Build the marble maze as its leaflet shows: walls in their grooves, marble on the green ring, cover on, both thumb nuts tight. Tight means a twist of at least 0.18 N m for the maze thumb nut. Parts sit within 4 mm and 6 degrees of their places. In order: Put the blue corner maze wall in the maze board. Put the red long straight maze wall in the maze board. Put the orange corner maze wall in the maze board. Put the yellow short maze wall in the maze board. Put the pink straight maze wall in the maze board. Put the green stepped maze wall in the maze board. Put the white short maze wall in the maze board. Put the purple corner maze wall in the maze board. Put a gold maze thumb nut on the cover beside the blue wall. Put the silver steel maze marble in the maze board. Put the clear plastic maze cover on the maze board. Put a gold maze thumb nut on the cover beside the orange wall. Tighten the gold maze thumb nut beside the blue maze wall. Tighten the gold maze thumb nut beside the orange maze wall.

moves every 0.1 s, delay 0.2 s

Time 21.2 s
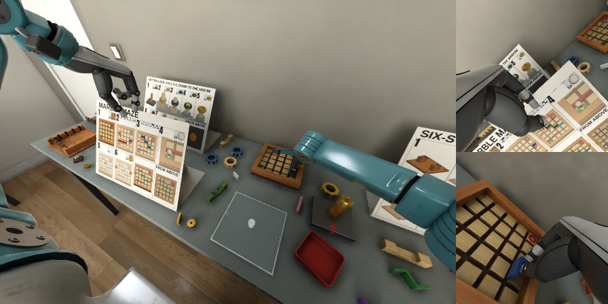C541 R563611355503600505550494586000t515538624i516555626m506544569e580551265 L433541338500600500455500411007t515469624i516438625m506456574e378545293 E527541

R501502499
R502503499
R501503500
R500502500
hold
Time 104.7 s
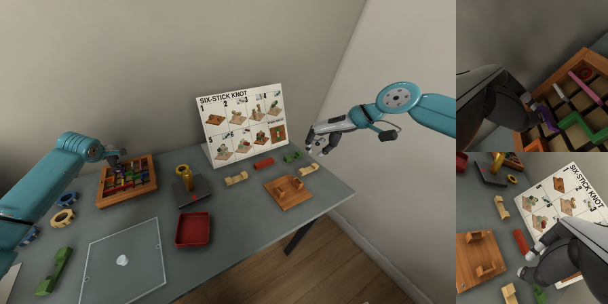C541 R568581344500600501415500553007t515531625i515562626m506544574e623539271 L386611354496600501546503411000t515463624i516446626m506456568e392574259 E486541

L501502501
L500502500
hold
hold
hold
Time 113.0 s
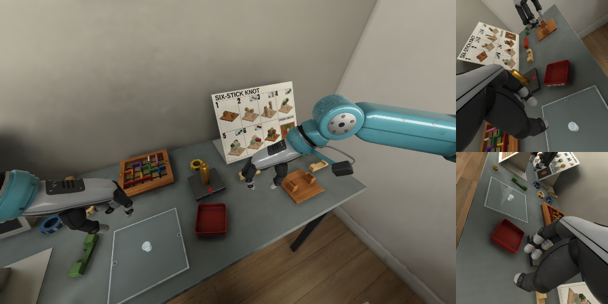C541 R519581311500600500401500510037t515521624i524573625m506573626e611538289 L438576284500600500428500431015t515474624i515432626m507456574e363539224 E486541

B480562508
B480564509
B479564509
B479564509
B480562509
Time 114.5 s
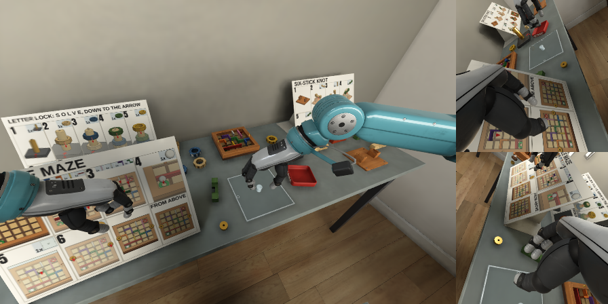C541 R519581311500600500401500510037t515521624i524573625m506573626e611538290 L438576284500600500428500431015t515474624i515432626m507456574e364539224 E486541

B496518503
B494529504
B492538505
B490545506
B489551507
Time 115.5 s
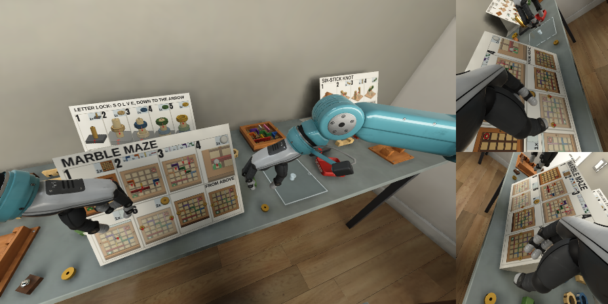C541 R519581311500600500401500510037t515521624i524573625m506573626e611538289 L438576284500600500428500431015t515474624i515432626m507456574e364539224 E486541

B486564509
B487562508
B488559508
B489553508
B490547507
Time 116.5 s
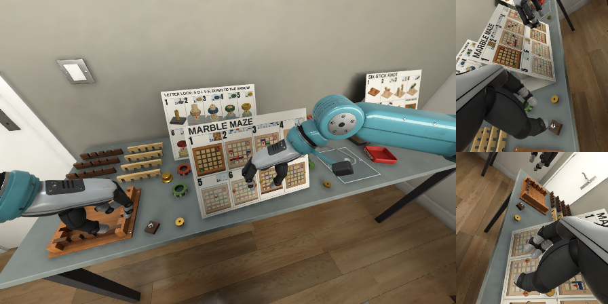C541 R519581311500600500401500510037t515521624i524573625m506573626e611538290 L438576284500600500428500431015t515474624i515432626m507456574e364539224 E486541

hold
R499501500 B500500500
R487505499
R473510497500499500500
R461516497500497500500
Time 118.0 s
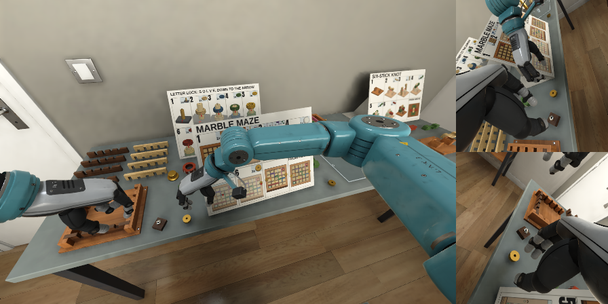C541 R472600307500600499400500495037t515521624i524573625m506573626e568548313 L438576284500600500428500431015t515474624i515432626m507456574e364539224 E486541

R492520500500499500500
R499513500
hold
hold
hold
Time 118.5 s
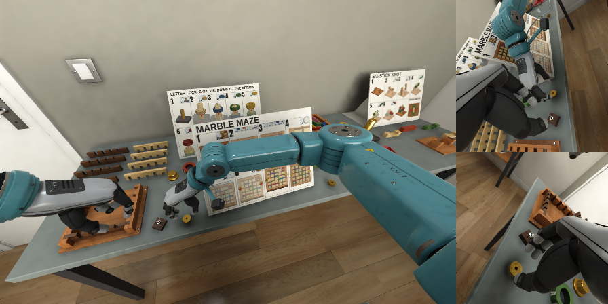C541 R463610306500600500400500490037t515521624i524573625m506573626e557553313 L438576284500600500428500431015t515474624i515432626m507456574e364539224 E486541

R499506500
R499512500
R499514500
R500514500
R500514500
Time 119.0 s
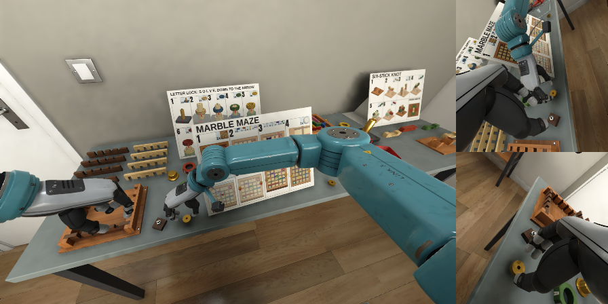C541 R462612306500600500400500490037t515521624i524573625m506573626e557555313 L438576284500600500428500431015t515474624i515432626m507456574e364539224 E486541

R500512500
hold
R500502500
hold
hold
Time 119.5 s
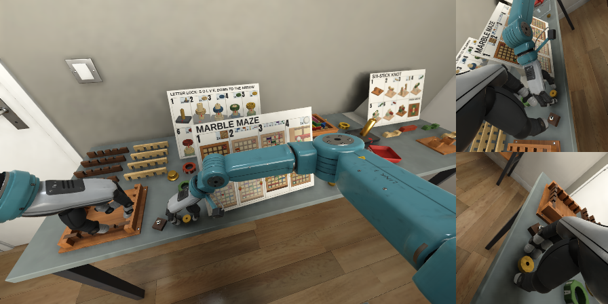C541 R462619306500600500400500490037t515521624i524573625m506573626e557558312 L438576284500600500428500431015t515474624i515432626m507456574e364539224 E486541

Rt500505500i500495500m500494499
hold
Rt500505500i500495500m500494500
Rt500504500i500495500m500495500
Rt500504500i500495500m500495500
Rt500504500i500494500m500495500
Rt499500500i500494500m500495500
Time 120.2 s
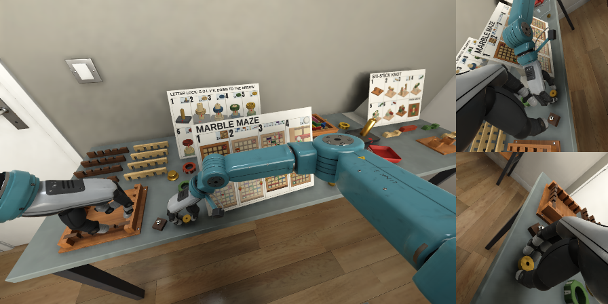C541 R462619306500600500400500490025t515526624i524567626m506566625e557558312 L438576284500600500428500431015t515474624i515432626m507456574e364539224 E486541

Rt500501500i500499500m500499500
Rt500506499i500499499m500498499
Rt501511497i499498498m500498498
Rt501513497i499496499m500496498
Rt501511497i499495499m500495498
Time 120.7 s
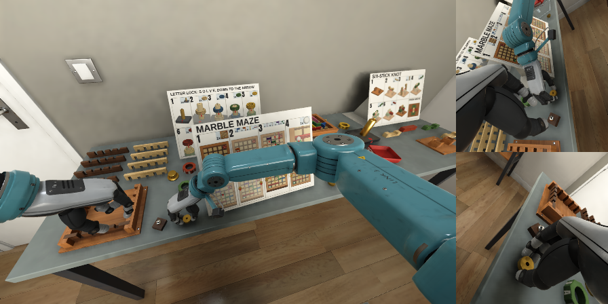C541 R462619306500600500400500490020t515527625i524563626m506562626e557558312 L438576284500600500428500431015t515474624i515432626m507456574e364539224 E486541

Ri499494499m500494498
hold
Ri499494498
hold
hold
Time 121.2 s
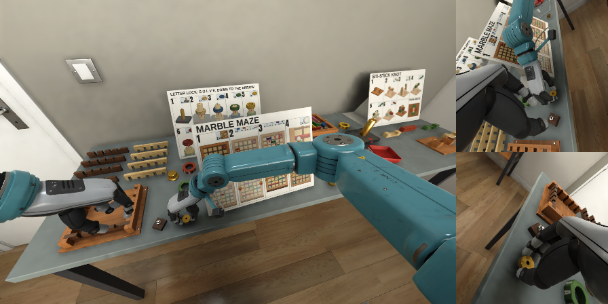C541 R462619306500600500400500490018t516529624i524563626m506562625e557558312 L438576284500600500428500431015t515474624i515432626m507456574e364539224 E486541

R500487500
R502472500 L500502501
R508461501500502501500e512476504 L502510506
R517458502500504500500 L503520513500501500500
R531464503500505500500 L505530520500507500500
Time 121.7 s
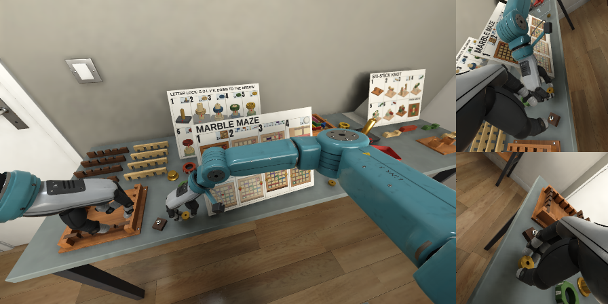C541 R463611306500600500400500491018t516529624i524563625m506562625e558555313 L438577285500600500428500431015t515474624i515432626m507456574e364539224 E486541

R542472503500505500500 L505536524500513500500
R548478504500504500500 L506538526500515500500
R550480505500504500500 L506537525500515500500
R550481505500505499500e549487482 L505534520500513500500
R550482504499505499500e547487478 L504529516501511500500
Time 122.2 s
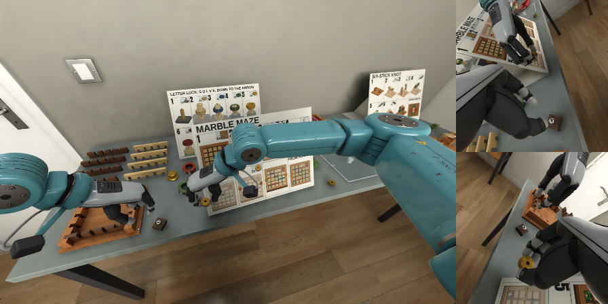C541 R482595308499600501400499499018t516529624i524563625m506562625e576545311 L440594296500600499417500445015t515474624i515432626m507456574e367547234 E486541

R549482504499505500500e544489474 L502524510501507500500
R547482504500504500500 L501519505
R542484504500504499500 L500511502
R535486503499503499500
R528489503
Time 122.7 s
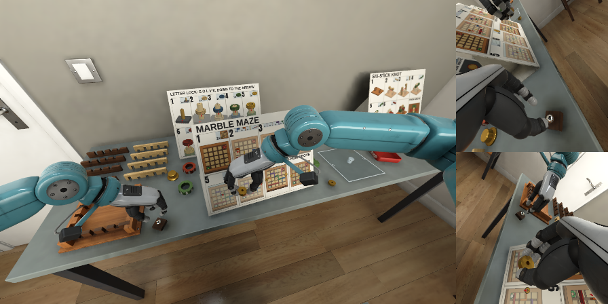C541 R508585310499600501400499508018t516529624i524563625m506562625e601540299 L442607302500600500410500457015t515474624i515432626m507456574e371554242 E486541

R521493502
R511496501
R504499501
hold
R500500500500501500500
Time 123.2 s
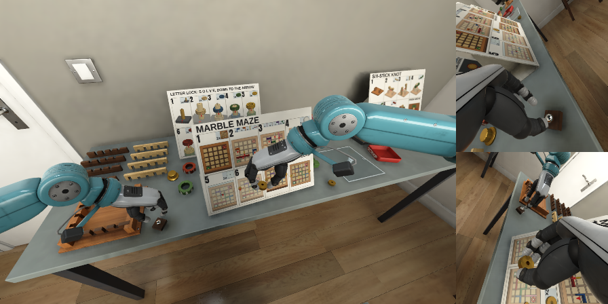C541 R519581311499600500401499510018t516529624i524563625m506562625e611538289 L442608302500600500410500457015t515474624i515432626m507456574e371554242 E486541

hold
hold
hold
L500506500
L500512499
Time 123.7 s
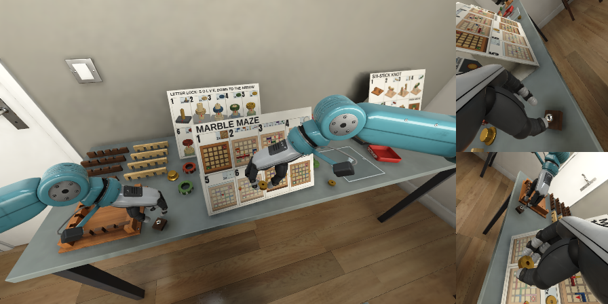C541 R519581311500600500401500511018t516529624i524563625m506562625e612538289 L442608302500600500410500457015t515474624i515432626m507456574e371554242 E486541

L500516499
L499515500
L500513500
L500511500e501501501
L500507500
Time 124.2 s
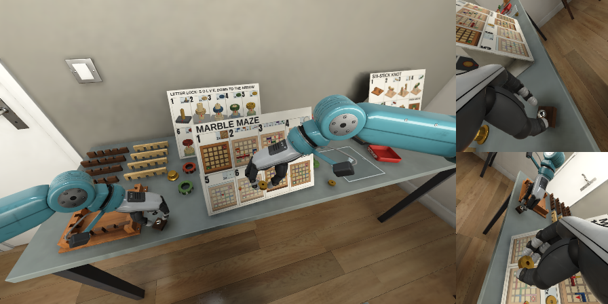C541 R519581311500600500401500511018t516529624i524563625m506562625e611538289 L441614302500600500410500457015t515474624i515432626m507456574e371557241 E486541

hold
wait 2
Lt500495500i500505500
hold
Lt500495500i500506500
Lt500496500i500506500
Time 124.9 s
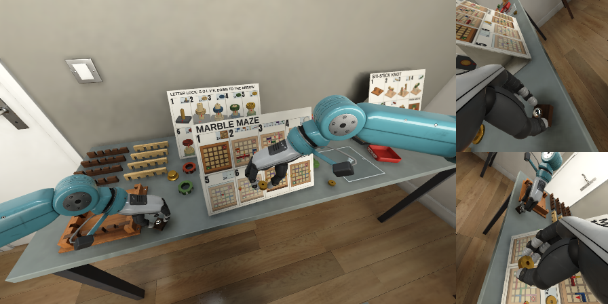C541 R519581311500600500401500511018t516529624i524563625m506562625e611538289 L442616302500600500410500457014t515473624i515433626m507456574e372557242 E486541

Lt500496500i501506500
Lt500496500i501506500
Lt500499499i500503499
Lt500497499i500505498m500500498
Lm500500497
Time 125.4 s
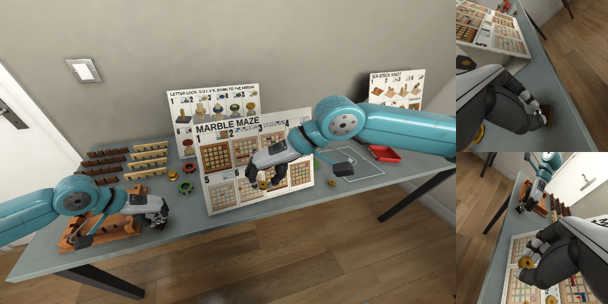C541 R519581311500600500401500511018t516529624i524563625m506562625e611538289 L442616302500600500410500457005t515468625i516440626m507456574e372557242 E486541

Lt500494499i501505499
L500494500m500500497
L500483500
L500470498500498500500m500500497
L499462494500493500500
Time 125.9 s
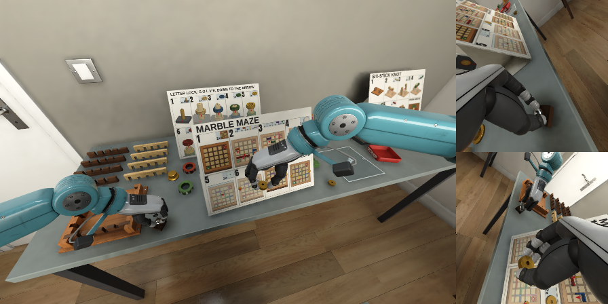C541 R519581311500600500401500511018t516529624i524563625m506562625e611538289 L442616302500600500410500457004t515467625i516441626m507456571e372557241 E486541

R500500500 L497458488500490500500
L496458482500488500500
L495459478499488500500
L495462477499488500500
L496466479500490500500
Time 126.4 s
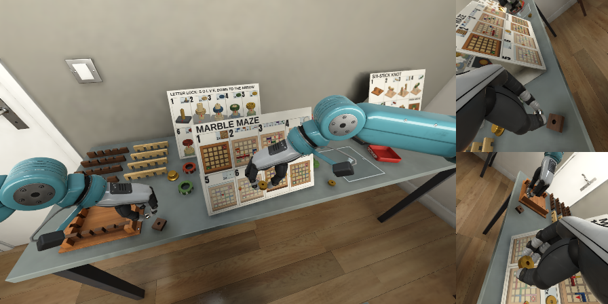C541 R519581311500600500401499511018t516529624i524563625m506562625e611538289 L440596297500600501416500445004t515467625i516441626m507456568e368549236 E486541

L496471482500491500500
L497476485499494500500
L498482487499497500500e497488490
L498488491
L499494496
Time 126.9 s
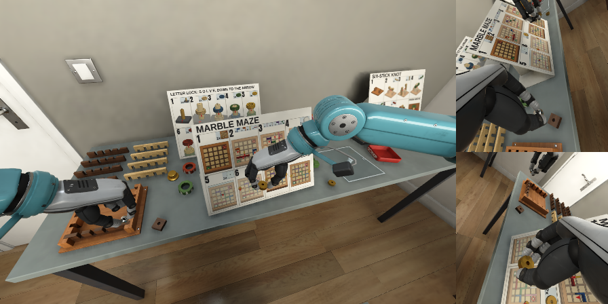C541 R519581311500600500401499511018t516529624i524563625m506562625e611538289 L438579287500600500427500431004t515467625i516441626m507456568e364541227 E486541

hold
hold
Lt502495499
B500497500
B501493501
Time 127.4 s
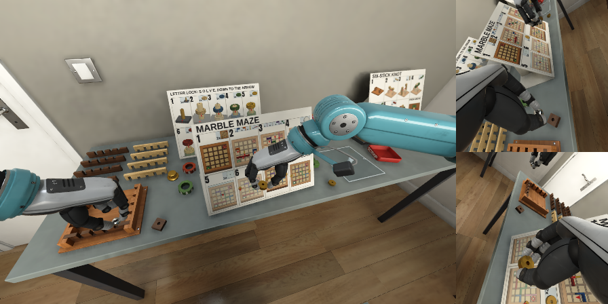C541 R519581311500600500401500511018t516529624i524563625m506562625e611538289 L438576285500600500428500431004t515467625i516441626m507456568e364539225 E486541

B502487502
B502481502
B502476503
B503472504
B504467505
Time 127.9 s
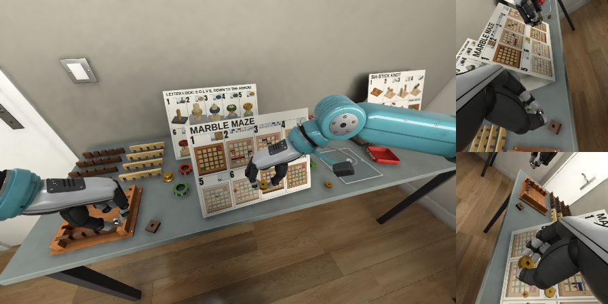C541 R519581311500600500401500511018t516529624i524563625m506562625e610538288 L438576285500600500428500431004t516467625i516441626m507456568e363539225 E486541

B504462505
B505458505
B505454506
B506449507
B506445507
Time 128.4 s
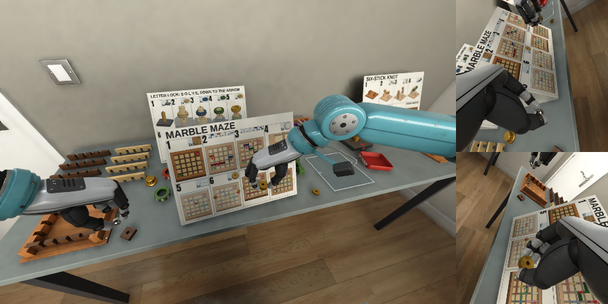C541 R519581311500600500401500511018t516529624i524563625m506562625e609538288 L438576285500600500428500431004t516467625i516441626m507456568e361539224 E486541

B507442507
B507440508
B507437509
B508434509
B508432508
